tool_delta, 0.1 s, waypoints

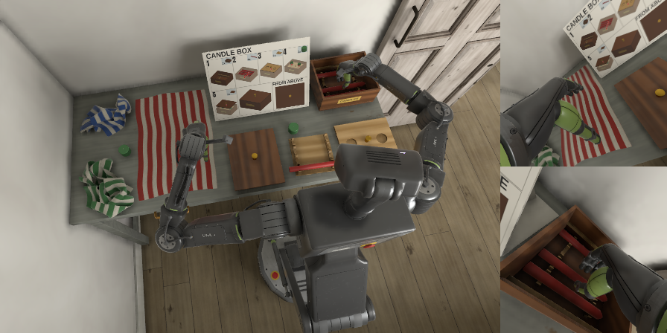R 382 1168 849, 2 99 -12, -29 12 95, 26, tips 15 26 124, 20 67 125, 4 67 126, -12 68 121, -27 69 110. L -179 1009 483, 0 100 0, 18 0 -98, 96, tips 15 12 123, 21 -106 124, 4 -106 125, -13 -107 122, -28 -104 102. Base. Camera 2052, -2 93 36, 100 2 0

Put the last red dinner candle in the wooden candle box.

R501498478500500500499t500500500i500499500m500500500r500499500l500500500 L500501501500500500500 B501499500
